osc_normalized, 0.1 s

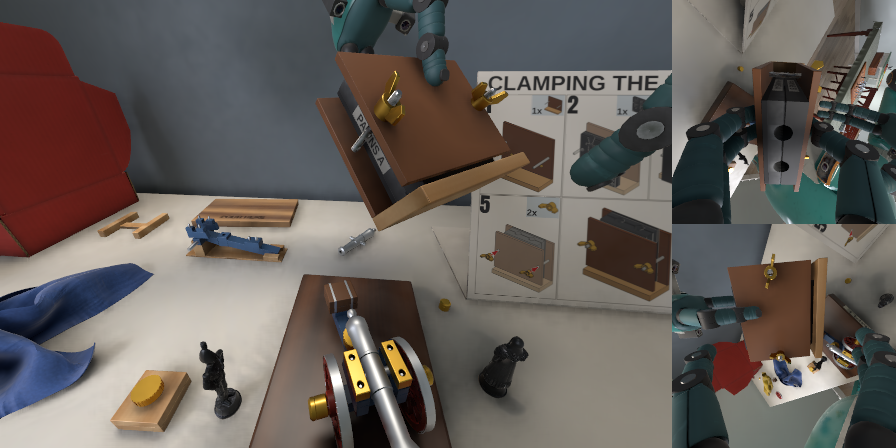R 358 114 272, 13 65 -75, -15 -73 -67, 126, tips 0 -84 141, 12 83 141, -12 83 141. L 404 196 241, -16 -70 -69, -12 -68 72, 41, tips 0 28 145, 12 -30 146, -12 -30 146. Base. Head 45 30. Camera 172 64 249, 61 61 -50, 71 -71 0

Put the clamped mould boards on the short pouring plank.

[0.001, -0.010, 0.005, 0.000, 0.000, 0.000, -1.00, 0.000, 0.000, 0.000, 0.000, 0.000, 0.000, 0.000, 0.000, 0.000, -0.002, 0.127, 0.001, 0.055, -0.033, -0.052, 0.58, 0.000, 0.000, 0.000, 0.000, 0.000, 0.000, 0.000, 0.000, 0.000, 0.000, 0.000, 0.000, 0.000, 0.000]
